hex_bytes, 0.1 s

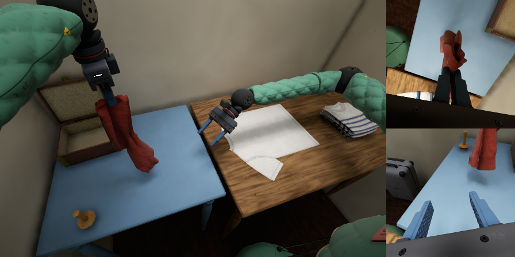R 53 545 428, -68 48 -55, -70 -20 69, 60. L -218 299 362, 0 100 0, -46 0 89, 5. Base. Camera 1522, 0 75 66, 100 0 0

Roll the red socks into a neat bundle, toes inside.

83782E80C7E081780B74C800800800800800800FD6800800800
